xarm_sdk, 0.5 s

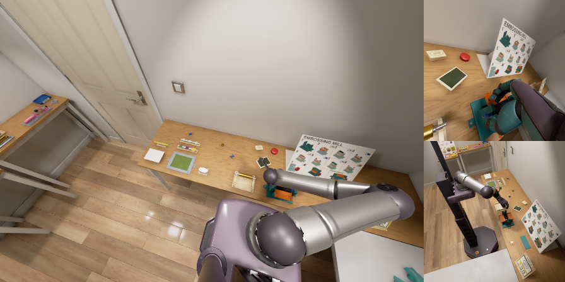R 412 -108 947, 2 0 -100, 66 -75 1, 40, tips 15 19 125, 23 74 125, 6 75 125, -10 40 66, -21 39 59. Base. Camera 10 172 1821, 53 16 -83, 28 -96 0
arm.set_servo_cartesian([411.8, -108.1, 946.7, 179.4, -0.7, 41.3])
arm.set_gripper_position(354)
arm.move_thumb(15.3, 19.4, 124.5)
arm.move_index(23.4, 74.1, 125.2)
arm.move_middle(6.5, 74.7, 125.3)
arm.move_ring(-10.0, 40.4, 66.1)
arm.move_little(-21.1, 39.5, 59.4)
base.move(0.0, 0.0, 0.0)

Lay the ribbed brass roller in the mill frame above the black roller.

arm.set_servo_cartesian([422.6, 18.7, 913.6, 179.7, -0.6, 78.5])
arm.set_gripper_position(360)
arm.move_thumb(15.4, 18.8, 124.8)
arm.move_index(23.3, 74.1, 125.2)
arm.move_middle(6.7, 74.9, 125.2)
arm.move_ring(-10.1, 40.4, 65.5)
arm.move_little(-21.1, 39.5, 59.2)
base.move(-0.1, -0.1, 0.0)
